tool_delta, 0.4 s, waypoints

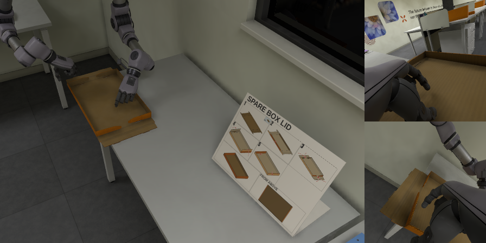R -552 963 1435, -5 100 3, 90 3 44, 40, tips 15 8 124, 24 81 125, 5 44 74, -11 40 66, -27 38 60. L -291 1014 1302, -36 92 -12, 6 15 99, 21, tips 15 -22 125, 23 -71 126, 5 -44 74, -11 -40 66, -27 -38 59. Camera 1786, 0 66 75, 100 0 0

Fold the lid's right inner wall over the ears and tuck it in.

R518487497469510514487t500506500i500491500m500500500r500500500l500500500 L500505510501500501509t493509500i500500500m500500500r500500500l500500500
